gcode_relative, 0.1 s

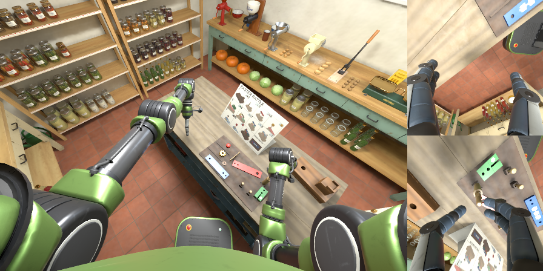R 402 -362 190, 0 0 -100, -19 98 0, 32, tips 0 -25 145, 12 24 146, -12 24 146. L 670 125 233, 0 0 -100, -100 0 0, 126, tips 0 75 145, 12 -74 147, -12 -74 147. Base. Camera 105 3 988, 54 3 -84, 6 -100 0

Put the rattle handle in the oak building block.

T1 G91 G1 X-0.3 Y0.7 Z-9.5 A0.0 B0.0 C0.0 S31.7
